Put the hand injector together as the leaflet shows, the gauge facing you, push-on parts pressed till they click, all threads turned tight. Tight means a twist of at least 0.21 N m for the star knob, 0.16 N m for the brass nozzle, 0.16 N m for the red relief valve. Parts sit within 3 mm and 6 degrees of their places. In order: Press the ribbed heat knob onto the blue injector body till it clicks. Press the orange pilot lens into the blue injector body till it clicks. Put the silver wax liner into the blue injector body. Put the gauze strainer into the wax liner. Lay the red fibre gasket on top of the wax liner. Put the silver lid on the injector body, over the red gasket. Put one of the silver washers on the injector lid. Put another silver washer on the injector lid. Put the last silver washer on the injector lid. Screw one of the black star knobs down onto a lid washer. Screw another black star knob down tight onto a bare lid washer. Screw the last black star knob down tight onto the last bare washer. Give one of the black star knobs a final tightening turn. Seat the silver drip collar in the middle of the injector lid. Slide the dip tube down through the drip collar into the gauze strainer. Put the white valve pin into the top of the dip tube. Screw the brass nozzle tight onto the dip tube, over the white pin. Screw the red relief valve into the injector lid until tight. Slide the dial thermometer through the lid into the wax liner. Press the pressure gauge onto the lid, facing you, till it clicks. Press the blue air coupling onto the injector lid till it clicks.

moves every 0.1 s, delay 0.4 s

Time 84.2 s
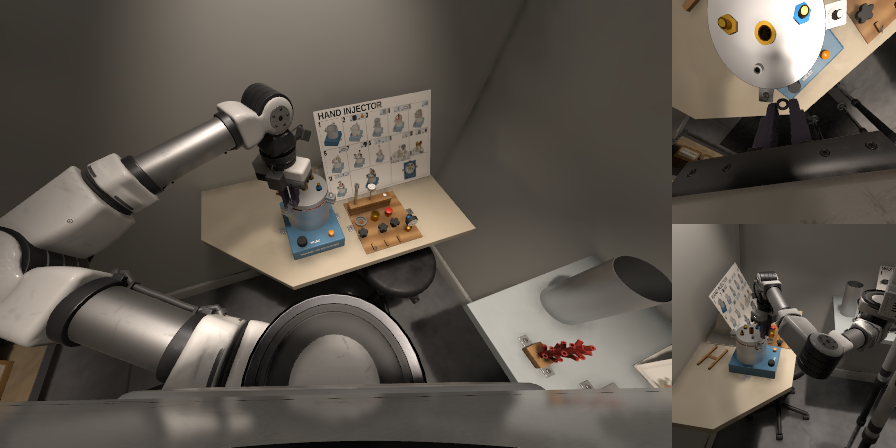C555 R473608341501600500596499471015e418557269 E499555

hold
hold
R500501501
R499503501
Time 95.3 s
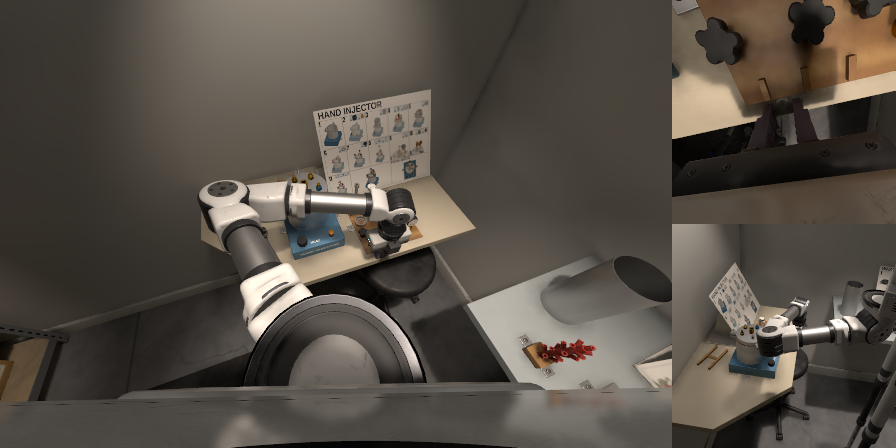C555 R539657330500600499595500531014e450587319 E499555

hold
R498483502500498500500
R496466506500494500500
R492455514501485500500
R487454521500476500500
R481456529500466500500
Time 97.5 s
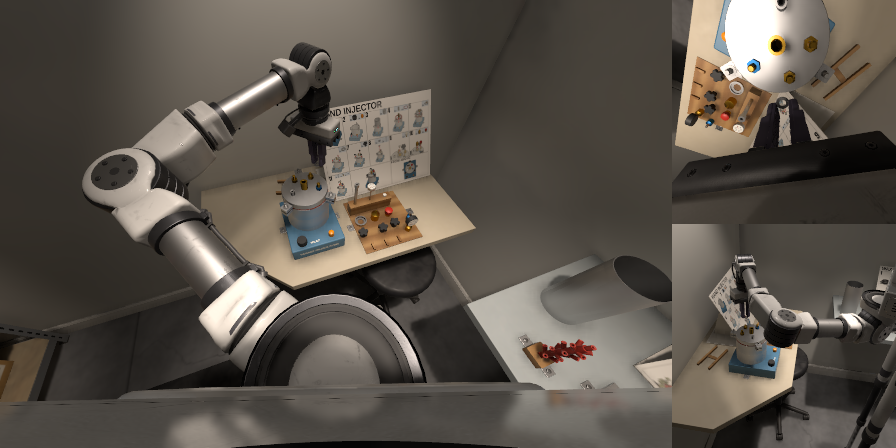C555 R484603376501600500403501524014e434557303 E499555

R492524503501491500500
R497517501
hold
R500500500500500500500
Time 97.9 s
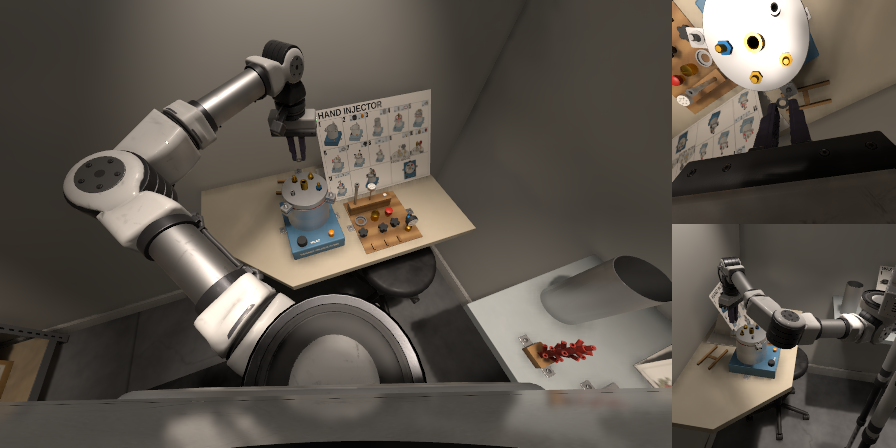C555 R475608379501600500400501491014e432558300 E499555

hold
hold
R500501500
R500503500
R500505500
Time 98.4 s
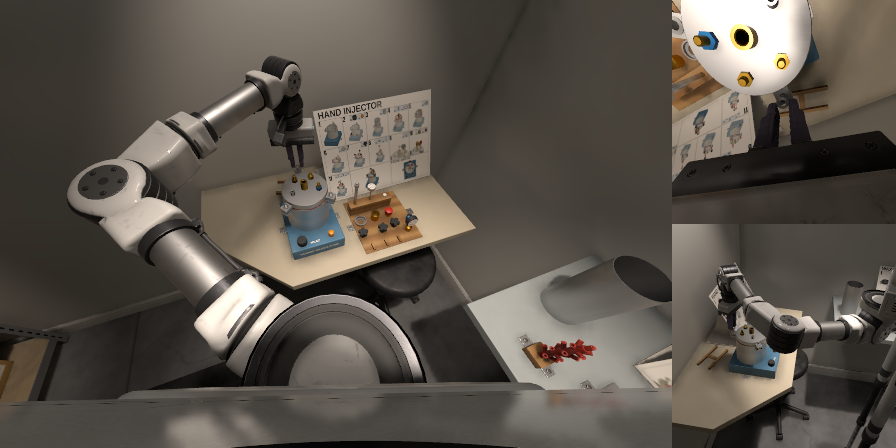C555 R474611379500600500401500490014e432560300 E499555

R500506500
R500506500
R500506500
R500506500
R500506500
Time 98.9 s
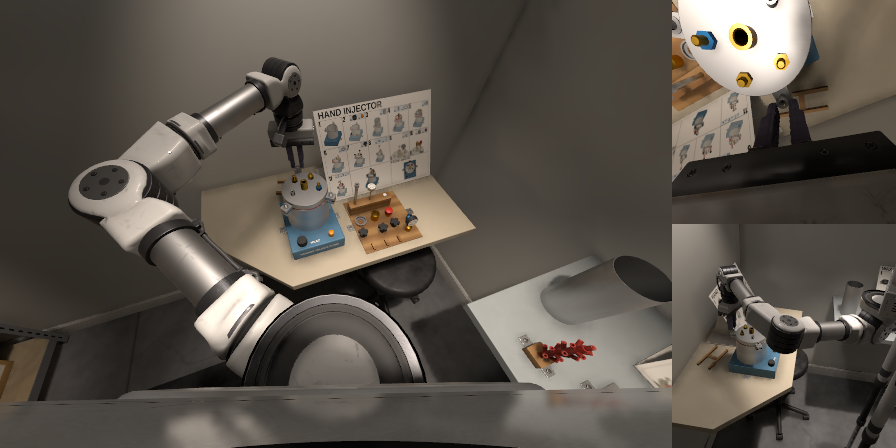C555 R474613379500600500401500490014e431560300 E499555

R500506500
R500506500
hold
hold
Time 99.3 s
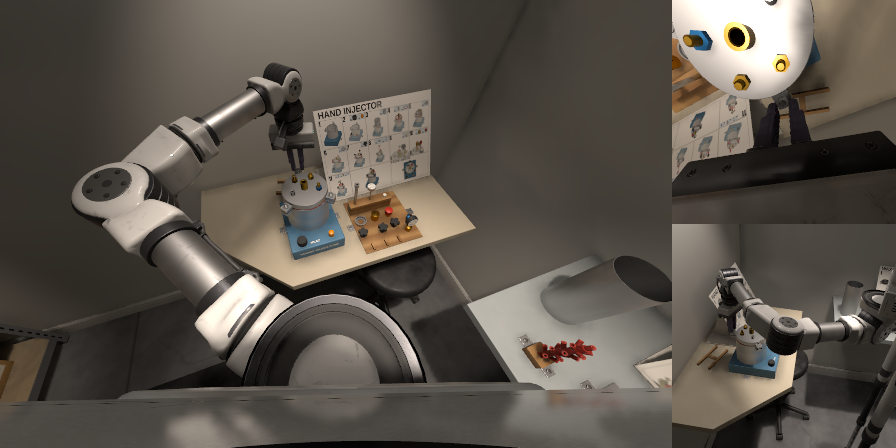C555 R474615379500600500401500490014e431562300 E499555

R500501500500500500510
R500501500500500500508
hold
hold
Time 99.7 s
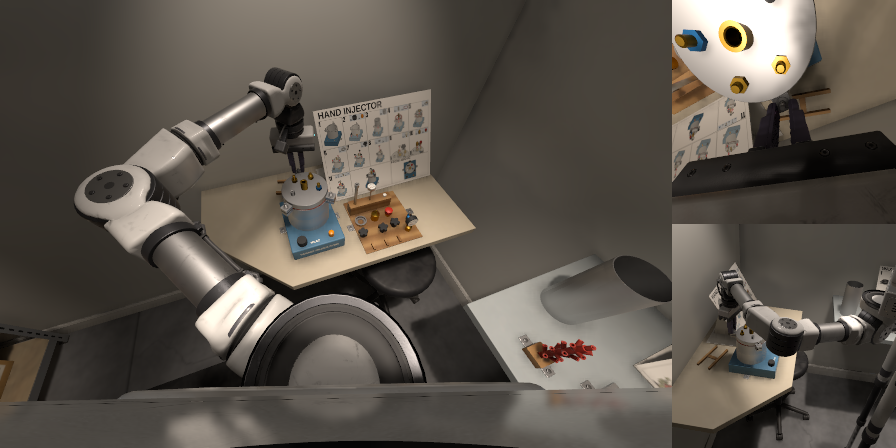C555 R474617379500600501401500490014e431562300 E499555

hold
R501492500
R503478500500499500500
R510471500500496500500
R517474498500493500500
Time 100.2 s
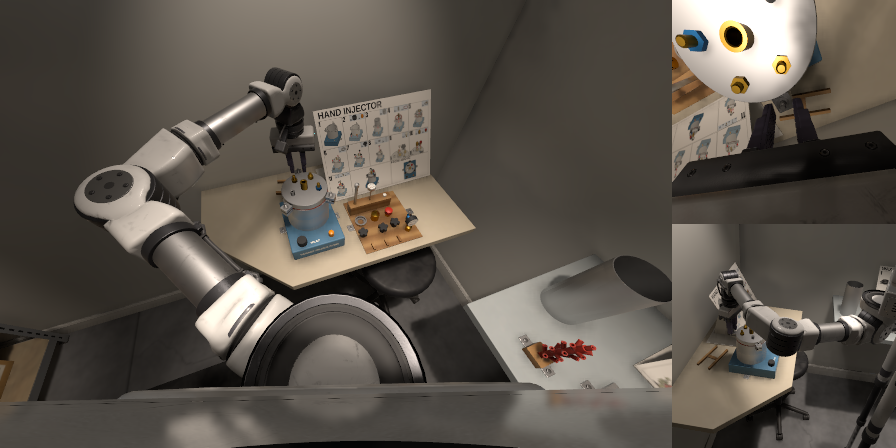C555 R474617379500600501401500490022e431562300 E499555

R526484496500490500500
R534492493500487500500
R541500490500484500500
R544507486500482500500
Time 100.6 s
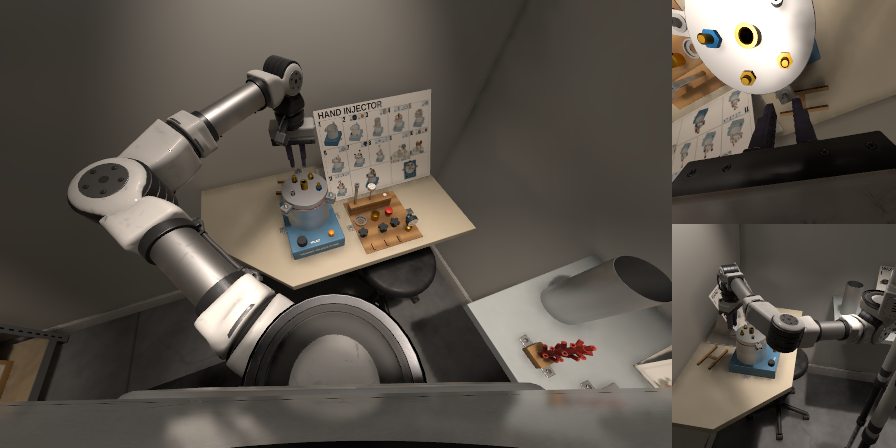C555 R477608379500600501401500486022e433557301 E499555

R543514482499481500500
R541518479499480500500e507505510
R539519476500480500500e505506508
R537520472500481499500e505502506
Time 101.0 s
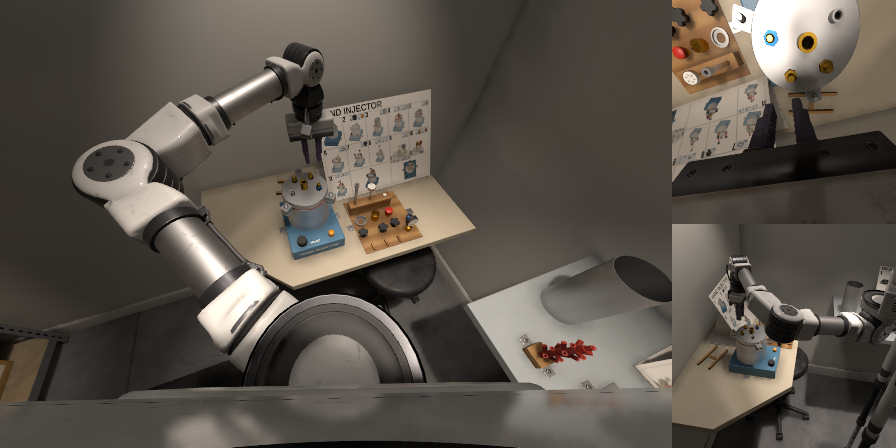C555 R493607376500600501407500464022e437554305 E499555

R534523469500481500500e504501505
R532526466500481500500
R528532466500482500500
R524536467500483499500
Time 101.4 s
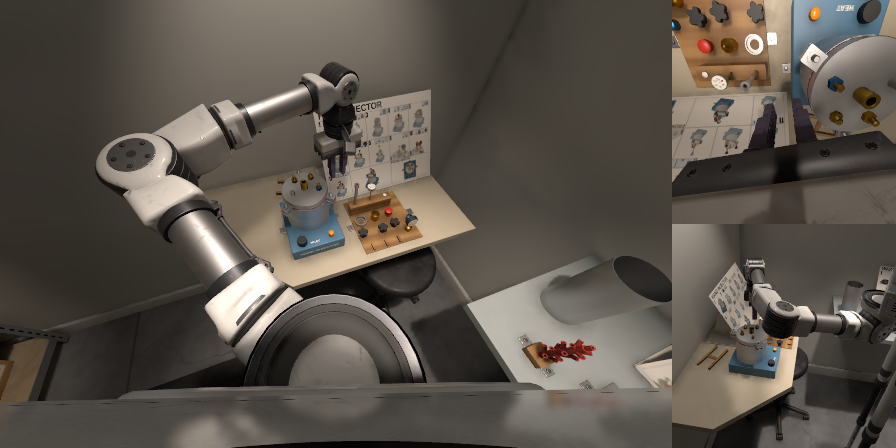C555 R508613368500600500418500443022e440555308 E499555

R518540472500486499500
R513542478500490500500
R508540486500494500500
R504533493
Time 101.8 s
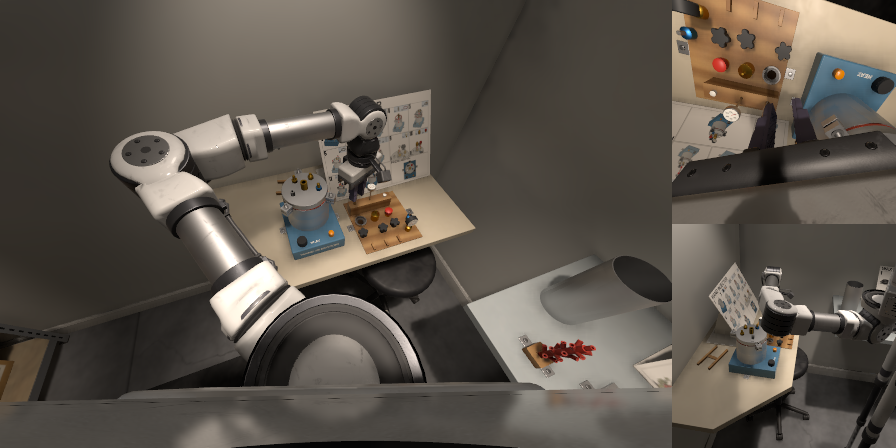C555 R521627353500600500437500422022e442558311 E499555

R501521498
R500509499
hold
hold
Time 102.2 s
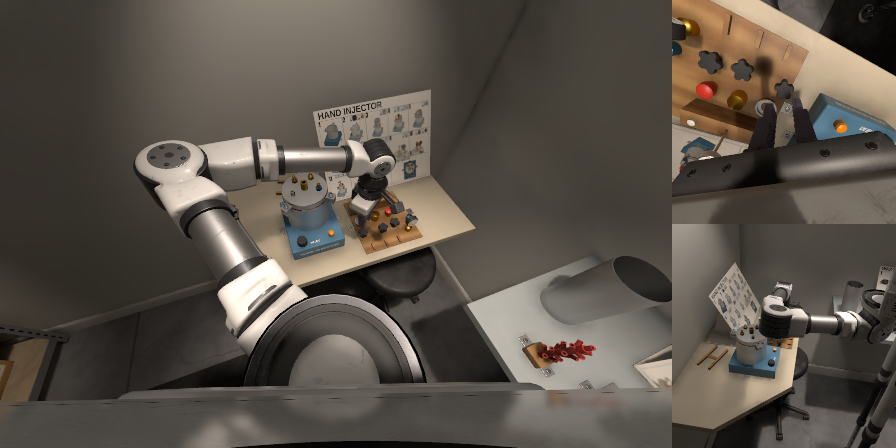C555 R525641346500600500445500416022e443564314 E499555

hold
R499500501500500500520
hold
R500500500
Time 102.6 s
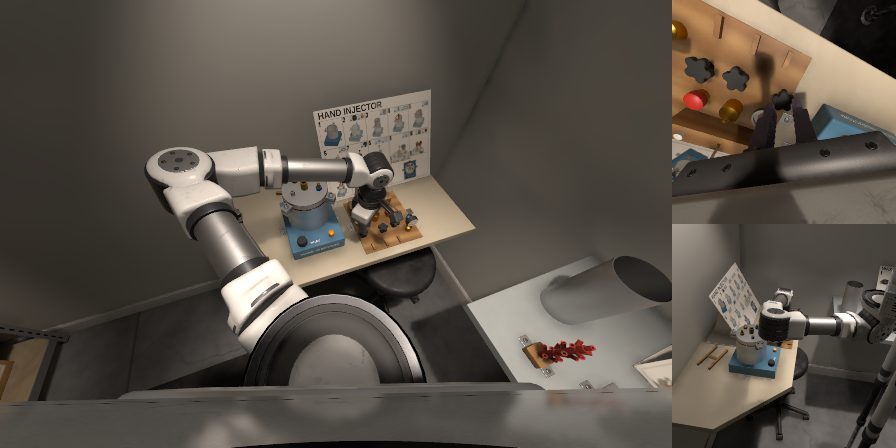C555 R525645346500600500445500416022e443565314 E499555

hold
hold
hold
R500503501
R499511501
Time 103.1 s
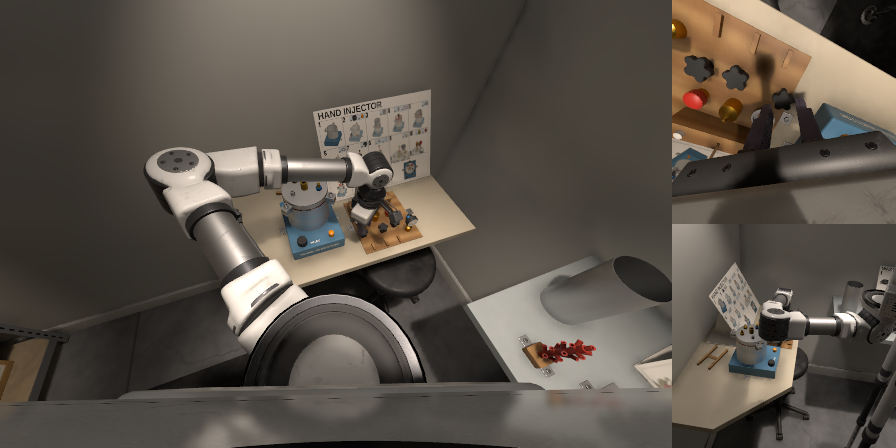C555 R525645346500600500445500416042e443565314 E499555

R498518502499501500500
R499520501
R500516501
hold
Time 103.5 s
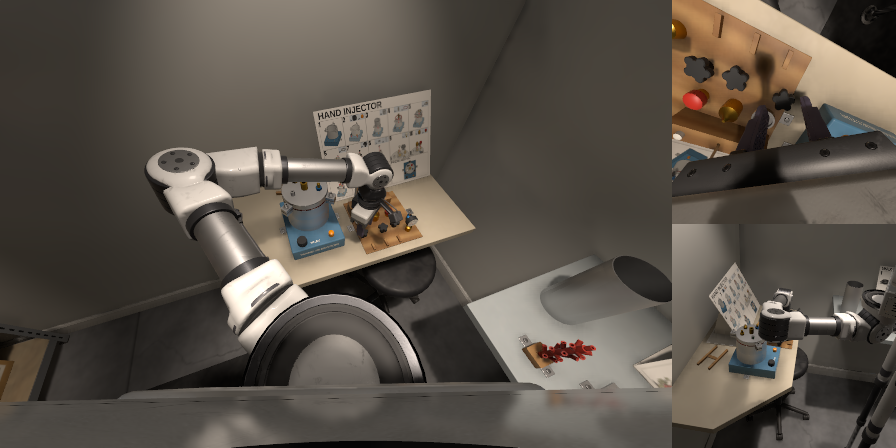C555 R525648346500600500445500416042e443566314 E499555

R500502500
R500500500
hold
R500500500500500500460
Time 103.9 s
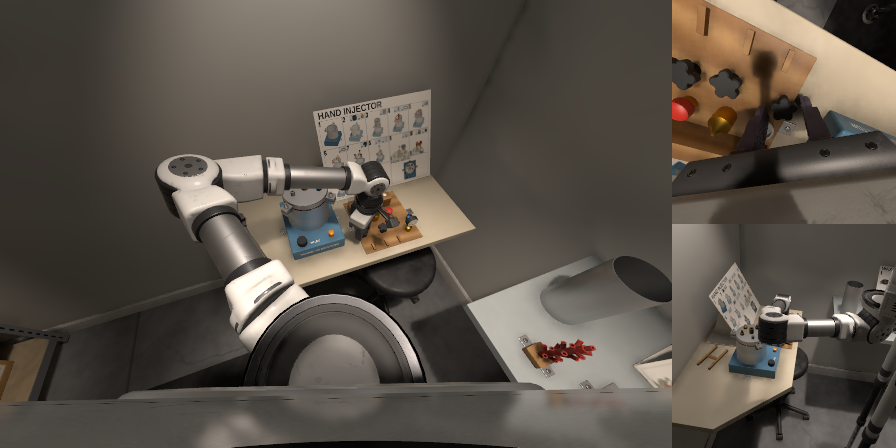C555 R525653346500600499445500417042e444569315 E499555

R500500500500500500460
R500500500500500500460
hold
R500500500500500500461
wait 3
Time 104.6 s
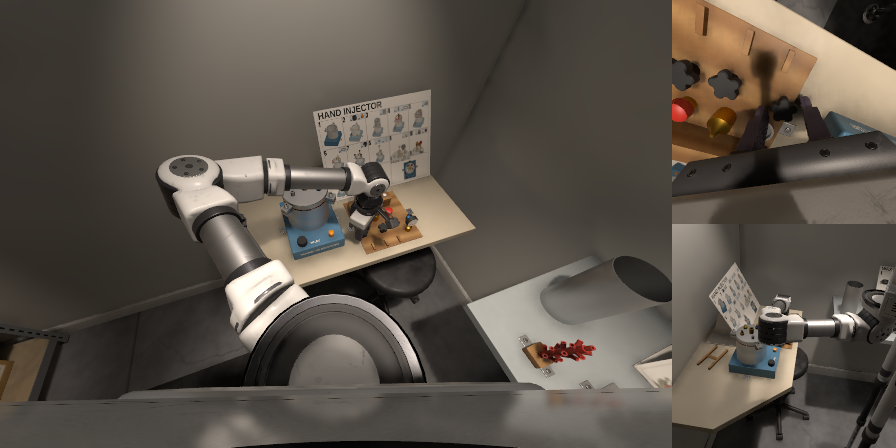C555 R525653347500600500445500417032e444569315 E499555

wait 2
R500484500
R499466500
R497451500500498500500e494476491
R494447501500495500500e493477489
R488446504500491500500e491475485
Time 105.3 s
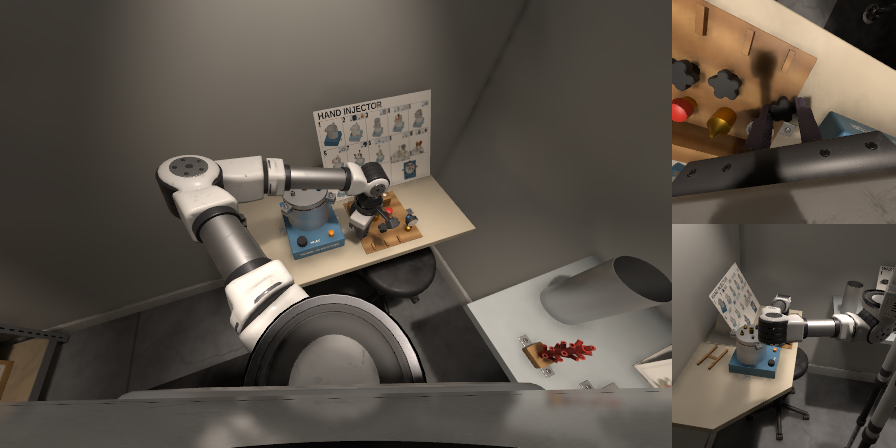C555 R525649346500600500445500417029e444568315 E499555

R483448506500487500500
R478454507500484500500
R476459507500482500500
R475466508499481500500
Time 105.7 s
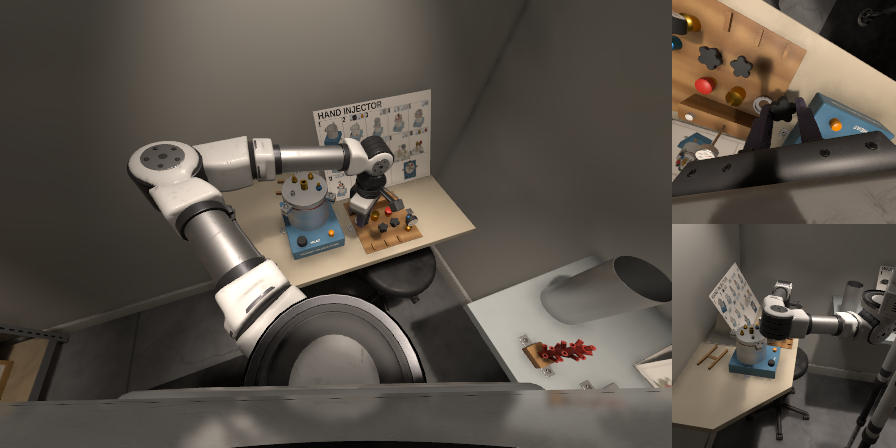C555 R522630347500600500450500413029e441558310 E499555

R475471508499480500500
R476475508500480500500
R476479508500481501500
R478486507500483501500
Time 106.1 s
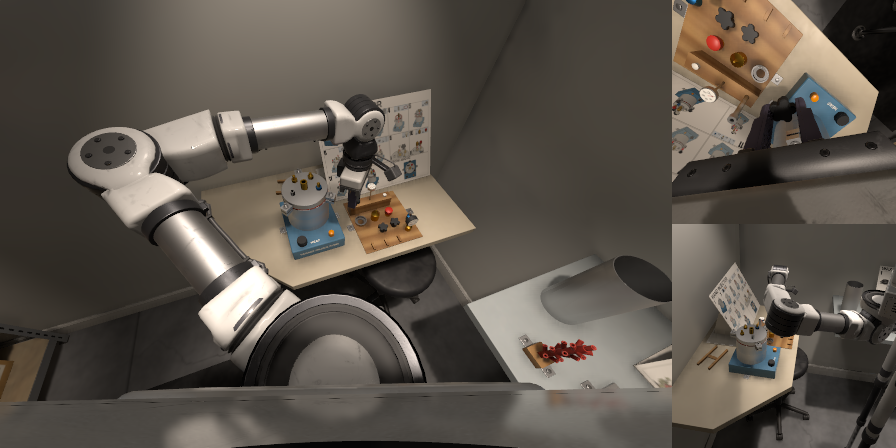C555 R513613350500600500472500404029e436549302 E499555

R480495507500485500500
R486506504500489500500
R491514503500493500500
R497512501
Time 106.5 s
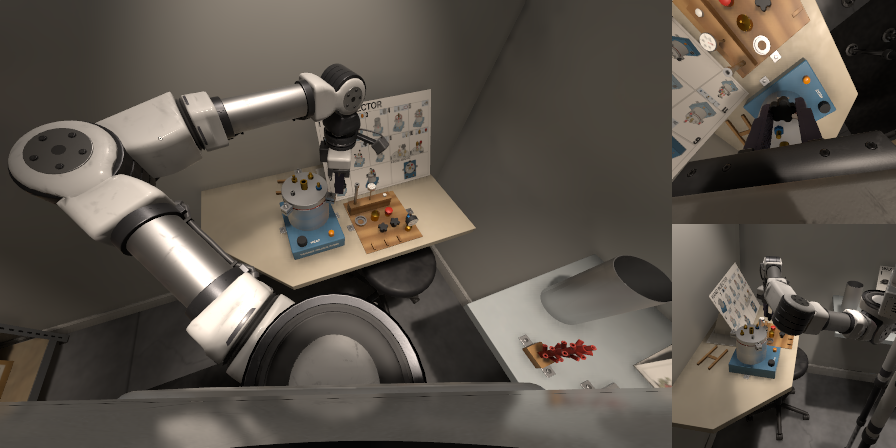C555 R503604353500600500499500400029e434544296 E499555

hold
hold
hold
R500501500
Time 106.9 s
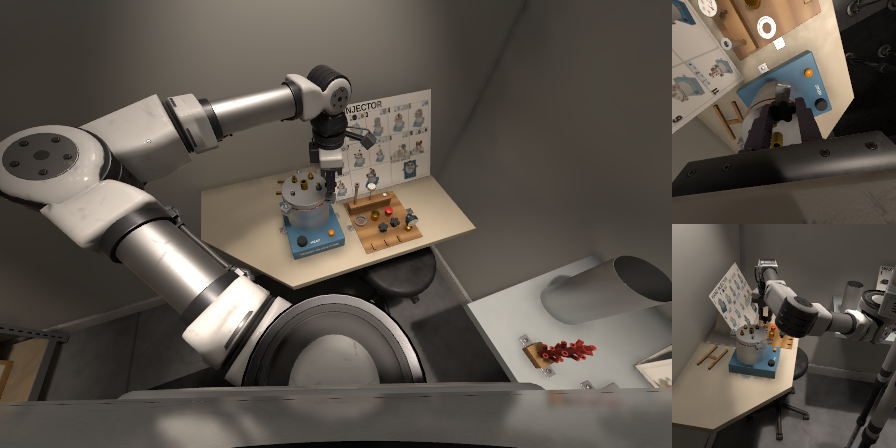C555 R499608354500600500510500401029e432545294 E499555

R501503500
R501505500
R501506500
R500506500
R500506500e498507502
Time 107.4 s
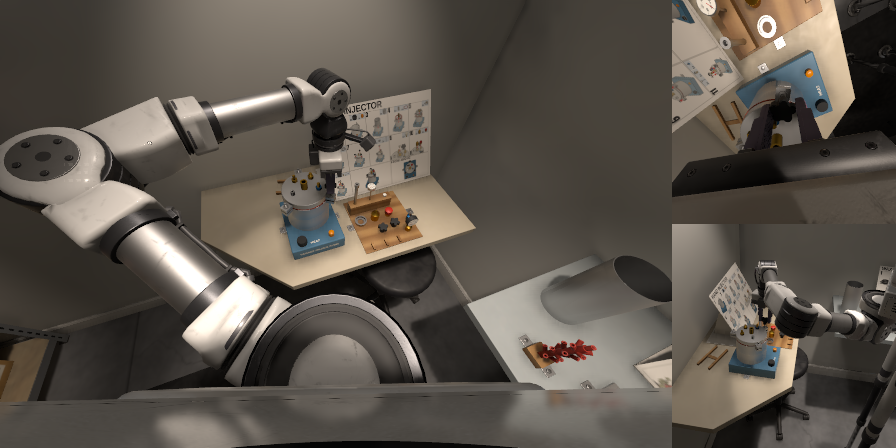C555 R499608354500600500510500401029e432545294 E499555

R500506500e498507502
R500506500
R500500500
hold
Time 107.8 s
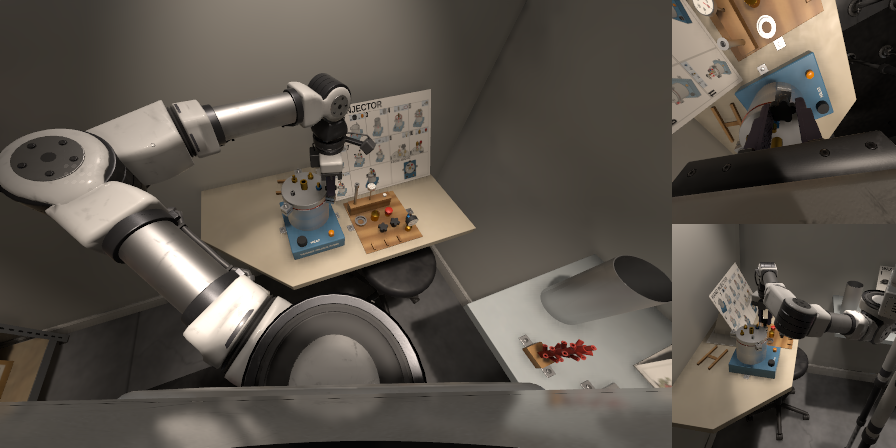C555 R499610354500600500510500401029e432546294 E499555

hold
hold
hold
hold
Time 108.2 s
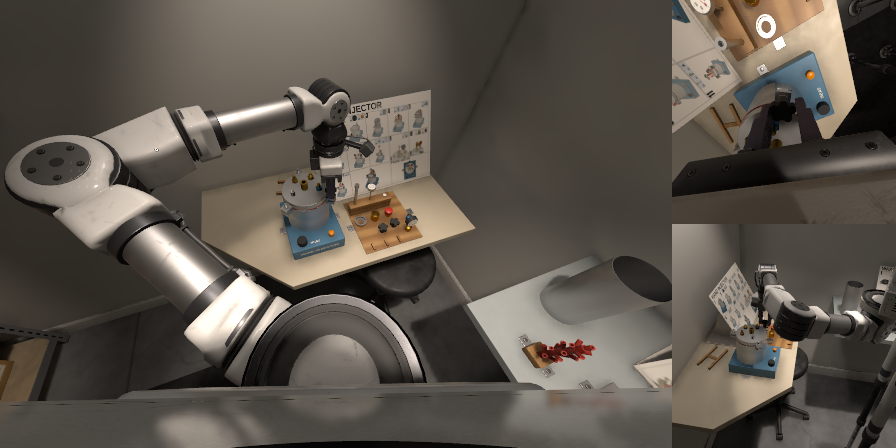C555 R499612354500600500510500401029e432547294 E499555

R500500501500521500500
R500501501500543500500
R500501501500555500500
R500501501500556500500
R500501501500556500500
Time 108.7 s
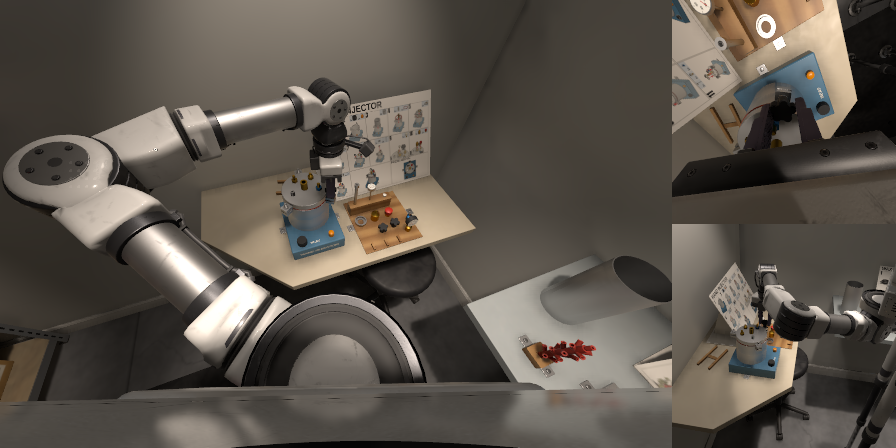C555 R499612354500600500501500400029e432548295 E499555

R500501501500556500500e497517503
R500501500499556500500
R499501500499556500500
R499501500500556500500
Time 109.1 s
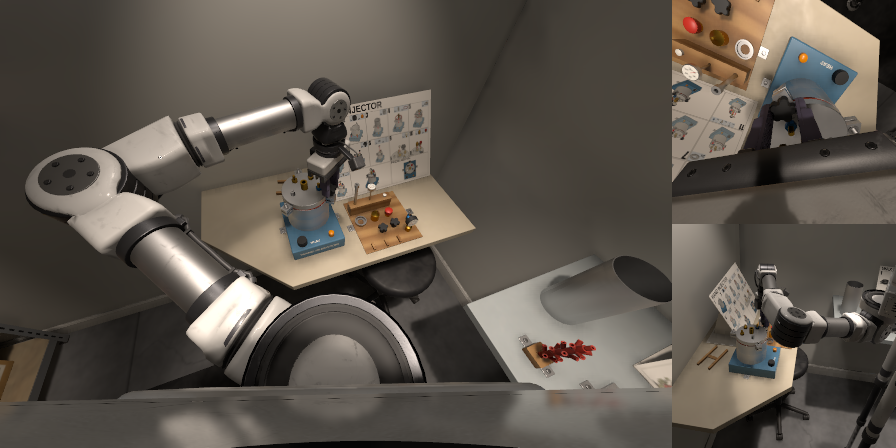C555 R499612354500600500424500435029e430554296 E499555

R499501500500556500500
R499501501499556500500
R499501501499555500500e500515504
R499501501500555500500
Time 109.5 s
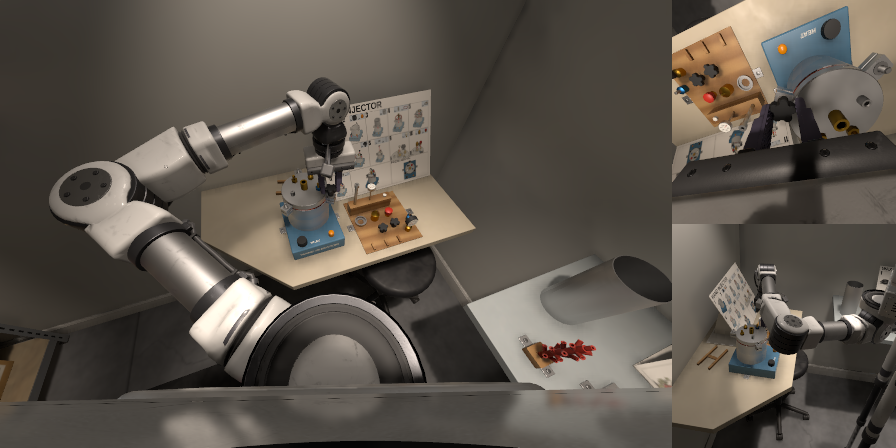C555 R499612355500600500400500497029e430559297 E499555

R499501501500556500500
R499501501500556500500
R499501501500556500500
R499501501500556500500e500494499
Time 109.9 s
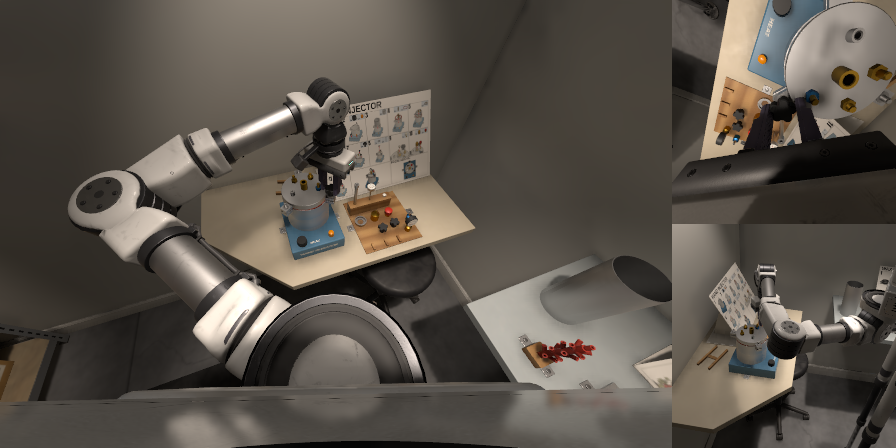C555 R499612355500600500434500575029e430565298 E499555

R499501501500556500500
R499501501500555501500
R499501501500555501500
R499501501500556500500
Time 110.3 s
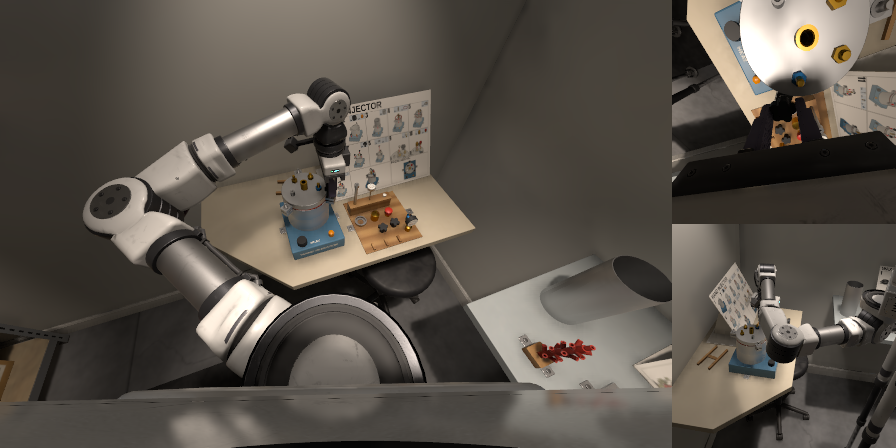C555 R500612355501600500496500600029e430566299 E499555

R499501501500556500500e500492498
R499501501500556500500
R499501501500555500500
R499501501500555500500
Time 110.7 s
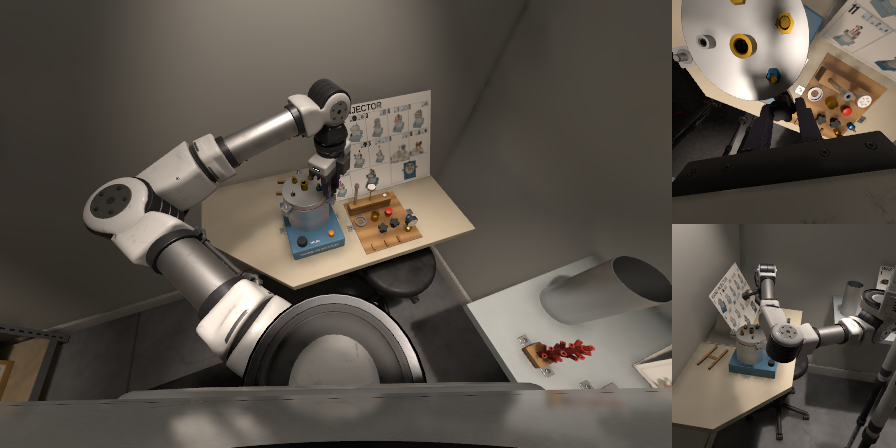C555 R500612354501600500567500574029e430568299 E499555

R499501501500556500500
R499501501500556500500
R499501501500552500500
R499501502500534500500
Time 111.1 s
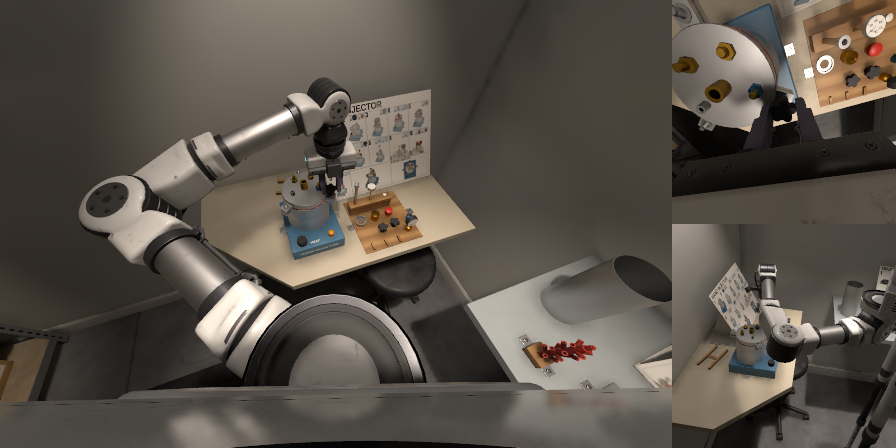C555 R500612354501600500600499496029e430567299 E499555

R499501502500514500500
hold
hold
R500500500500500500500
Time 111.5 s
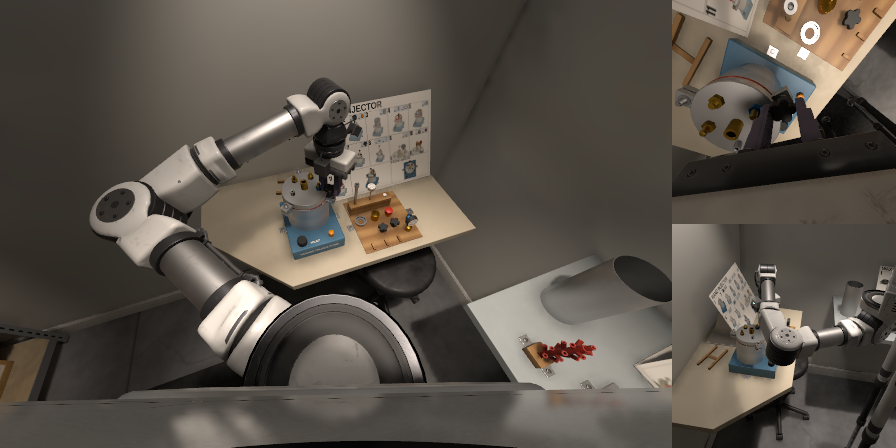C555 R500612354500600500580499440029e430570300 E499555

hold
hold
hold
R500500501500500500510
R500500501500500500507
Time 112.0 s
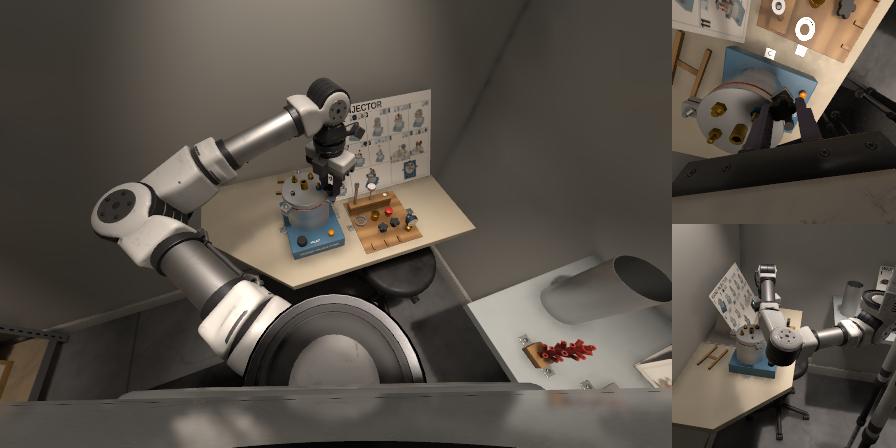C555 R500612354500600500580499440029e430570299 E499555

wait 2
R500500500500498500500
R500500500500481500500
R500501500500458500500e499477495
R500501500500444500500
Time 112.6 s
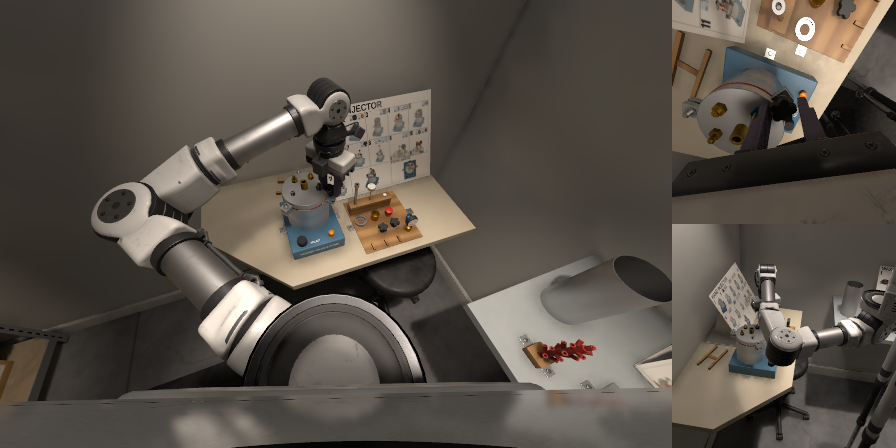C555 R500612354500600500580499440036e430570299 E499555

R499500500500440501500
R500500500500440500500
R500500501500440500500
R500500500500440500500
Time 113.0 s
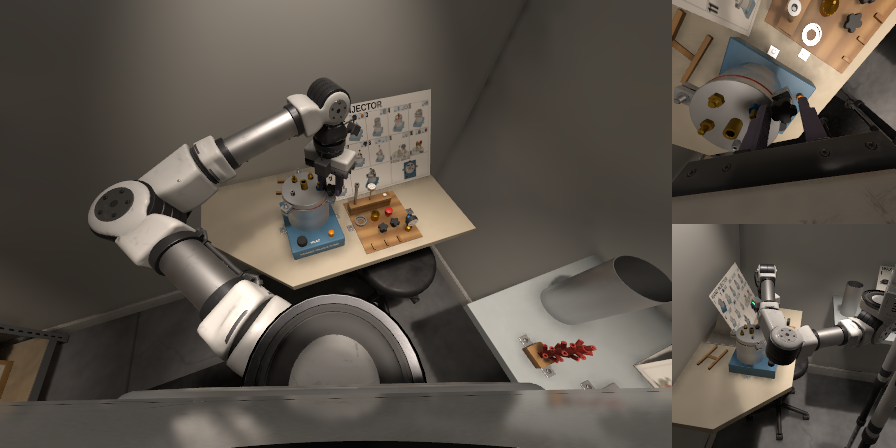C555 R499612354500600500599500483036e430564298 E499555

R500500499500440500500e502482496
R500500500501440500500
R500500499500440500500e501492498
R500500500500440500500
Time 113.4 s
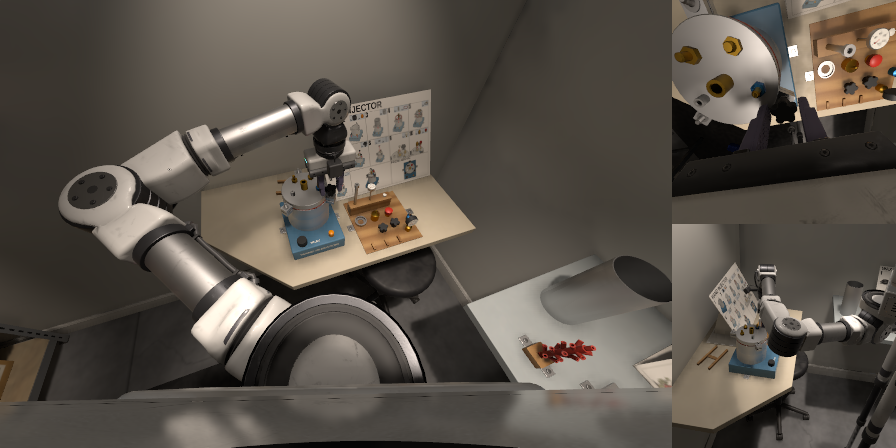C555 R500612354500600499579500562036e430558297 E499555

R500500500500440500500
R500500500500440500500
R500500499500440500500
R500500500500440500500
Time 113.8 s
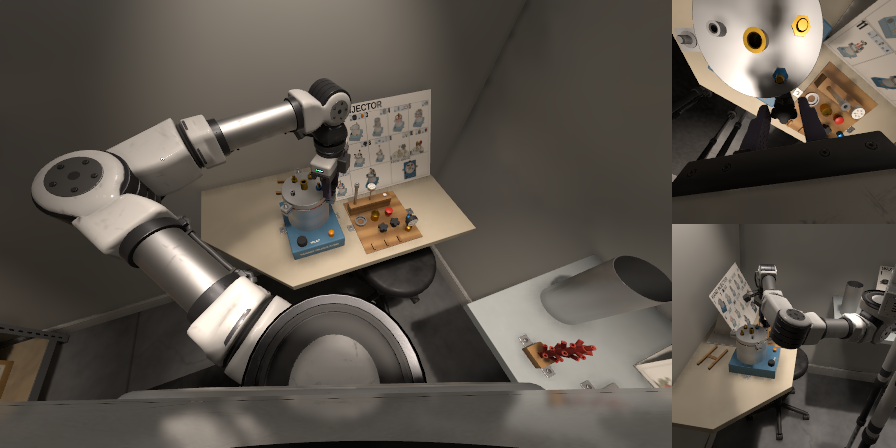C555 R499612354500600499517500599036e431553296 E499555

R500500500500440501500e502491498
R500500500500440501500e500500500
R500500500500441500500e498505500
R500500500501441500500e500499499
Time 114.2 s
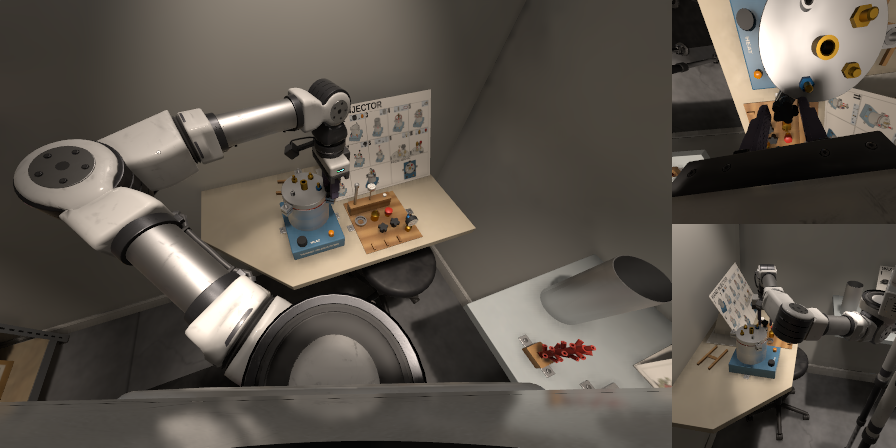C555 R499612354500600499430501572036e432546295 E499555

R500500500500440500500e499502500
R500500499500440501500e500502501
R500500500500440501500
R500500500500440501500e500500500
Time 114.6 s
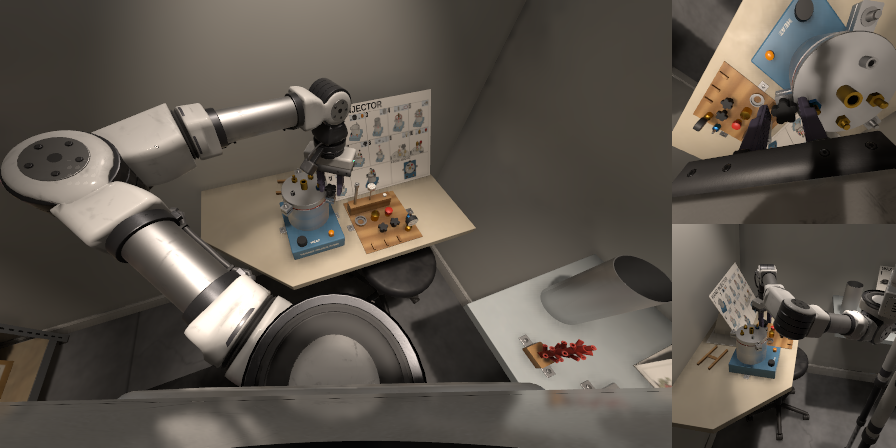C555 R499612354501600499400501507036e432546294 E499555

R500499500500441500500e499502500
R500500500500459500500
R500500500500481500500
hold
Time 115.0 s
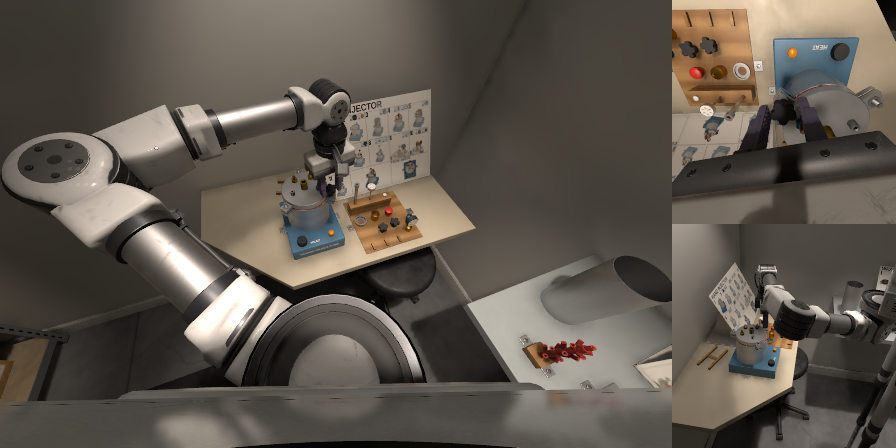C555 R499612354500600499436499423036e432546295 E499555

hold
hold
R500500500500500500463
hold
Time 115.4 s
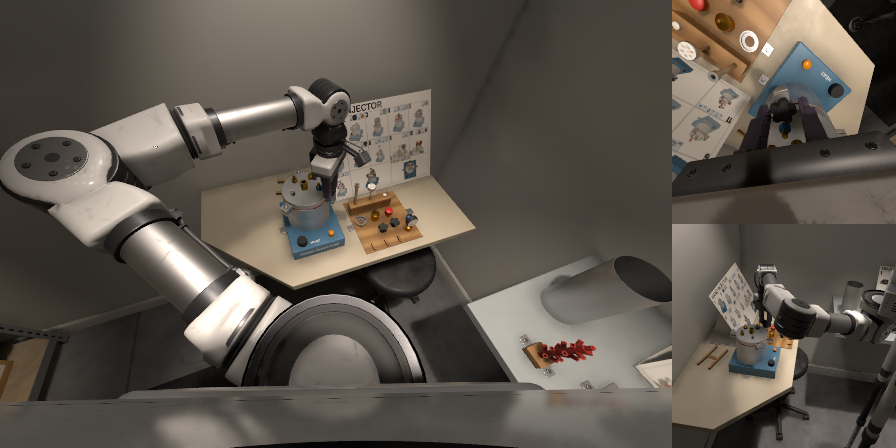C555 R499612354501600499468500405036e432546294 E499555

hold
hold
hold
hold
R500500500500509500500
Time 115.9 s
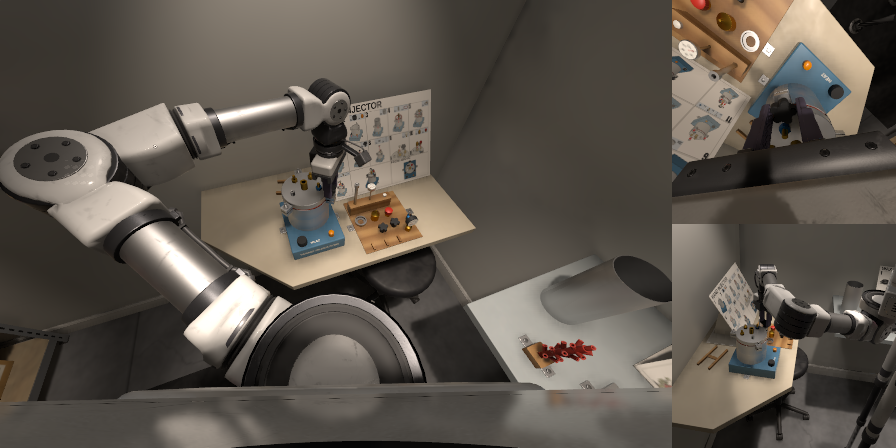C555 R500612354501600499468500405029e432546294 E499555

R499500500500530500500
R499500500500550500500
R499500500500559500500
R499500500500554500500
R499500500500540500500
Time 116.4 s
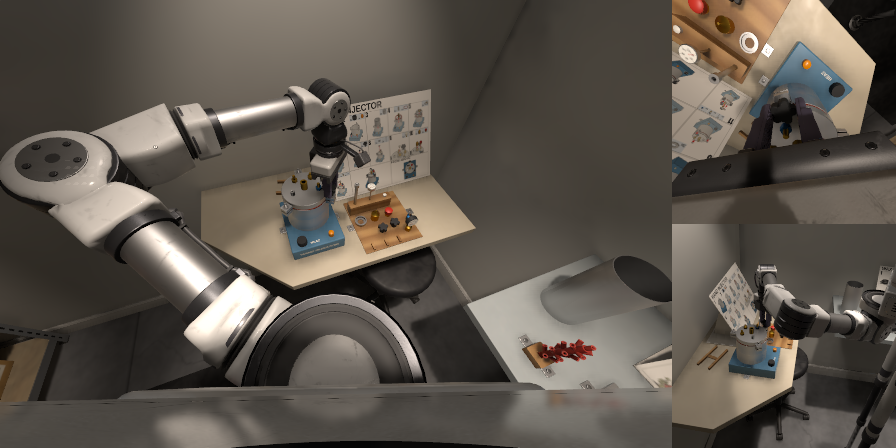C555 R499612354500600499445500417029e432547295 E499555

R500500500500527500500
R500500501500521500500
R500500501500520499500
R500500501500519499500
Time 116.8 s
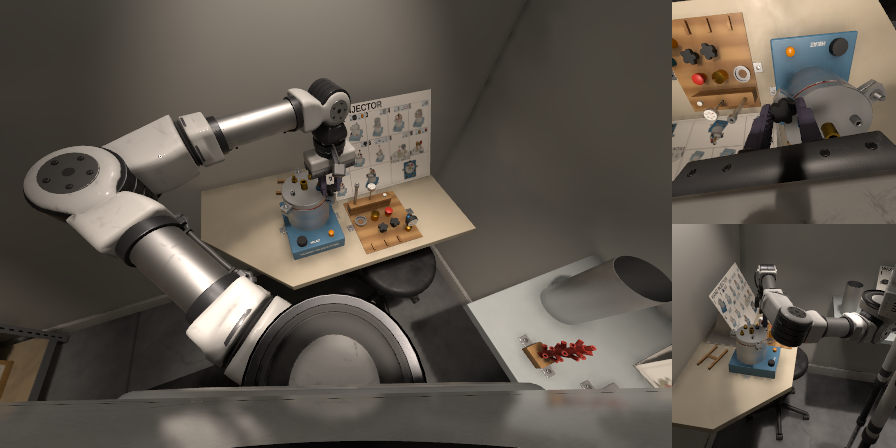C555 R499612354500600499405500469029e431553296 E499555

R500500501500525500500e498509501
R500500501500540499500
R500500501500553499500
R500500501500559499500
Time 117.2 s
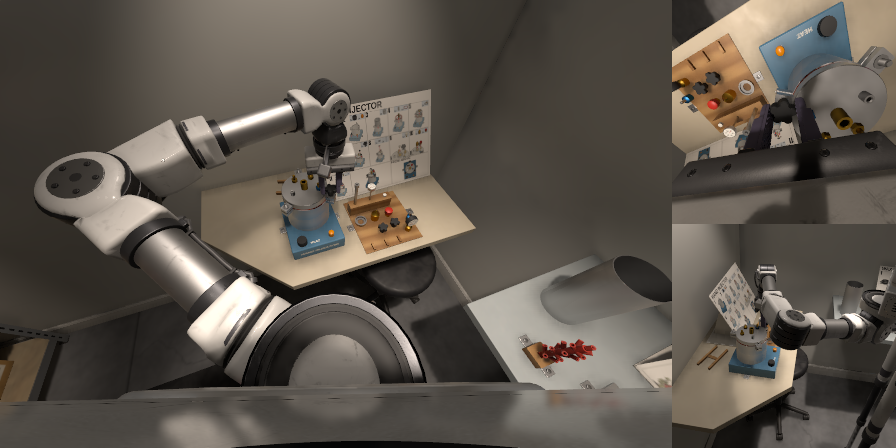C555 R499612354500600499400500493029e430555296 E499555

R500500501500560499500
R501500501500560499500
R501500501500554499500
R501500501500540499500
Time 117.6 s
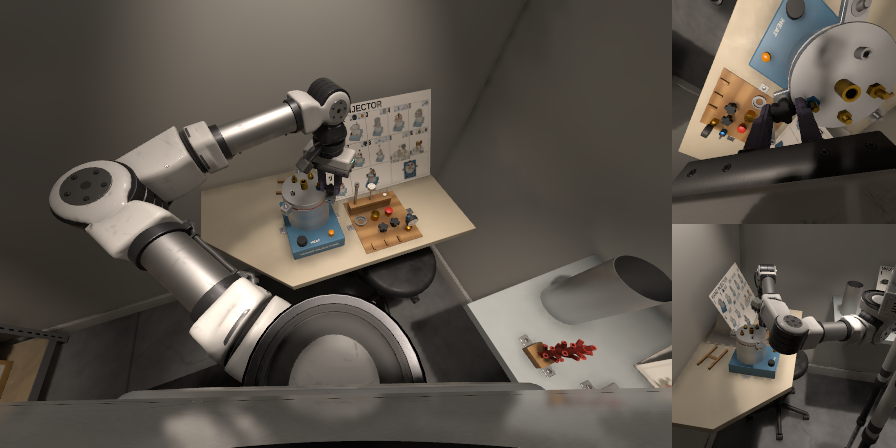C555 R499612354500600500423500564029e430559297 E499555

R501500501499527499500
R501500501499521500500
R501500501500520500500
R501500500500520499500
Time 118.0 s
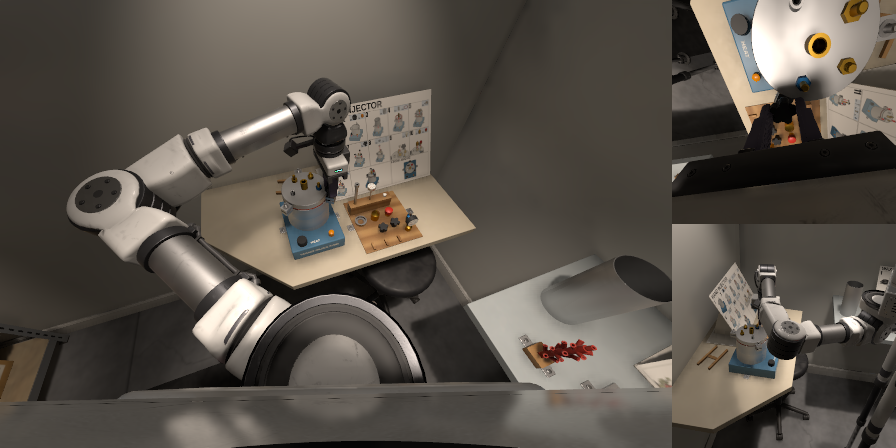C555 R499612355500600500475500597029e430563298 E499555

R501500500500525500500
R501500500500539500500
R501500500499553500500e500497500
R501500500499559500500
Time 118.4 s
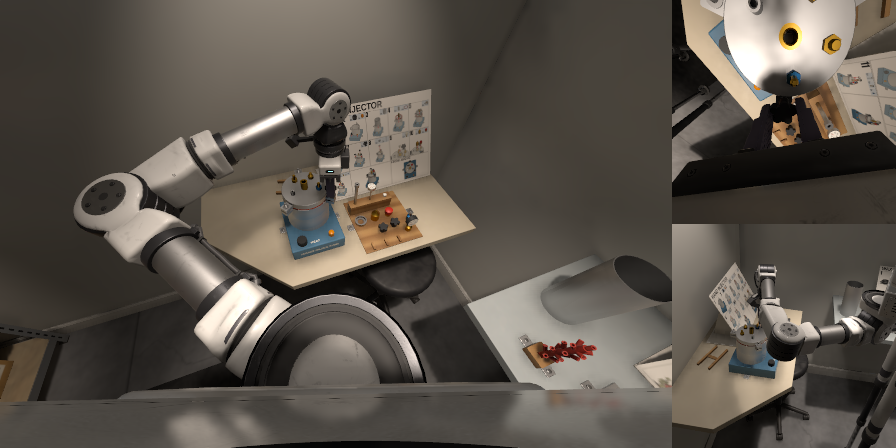C555 R499612355500600500503500600029e430565298 E499555

R501500500499560500500
R501500499499560500500
R501500499499560500500
R501500499499560500500e500492499
